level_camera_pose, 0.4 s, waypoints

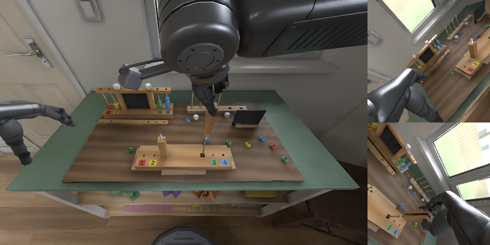R 69 209 255, 38 92 1, -2 0 100, 19, tips 15 29 125, 24 63 125, 7 63 126, -10 43 56, -22 42 51. L -332 265 196, 0 100 0, -26 0 -97, 96, tips 15 12 123, 21 -106 124, 4 -106 125, -13 -107 122, -28 -104 102. Base. Head 0 37. Camera 488, 0 72 69, 100 0 0
R517552314538592501498500600019t500500500i500500500m500500500r500500500l500500500 L417566299500600500474500403096t500500500i500500500m500500500r500500500l500500500 B500500500 E500500

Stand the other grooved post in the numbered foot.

R518573314538592501498500600004t503521493i499491497m499490496
